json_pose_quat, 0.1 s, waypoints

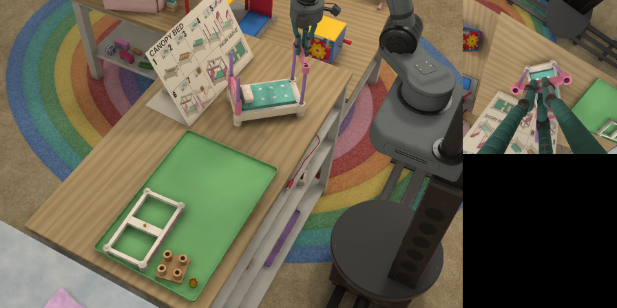R 469 -66 241, -1 -1 -100, -94 33 1, 14. Base. Camera -37 1278 1496, 31 -54 -78, -87 -49 -1
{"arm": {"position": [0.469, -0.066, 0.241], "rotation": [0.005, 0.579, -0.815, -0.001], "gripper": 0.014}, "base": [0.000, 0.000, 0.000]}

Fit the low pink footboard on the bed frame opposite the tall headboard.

{"arm": {"position": [0.469, -0.067, 0.211], "rotation": [0.001, 0.573, -0.819, -0.001], "gripper": 0.000}}
